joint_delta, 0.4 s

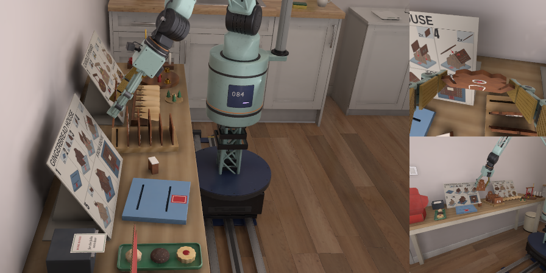R joints 30 35 111 -72 28 124, 680 -558 217, 10 -58 -81, -99 -3 -11, 129. Torso joints 95. Base. Camera 2137 -440 944, -86 12 -50, 10 99 6

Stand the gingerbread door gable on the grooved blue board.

R432562371628595456491 B500500500
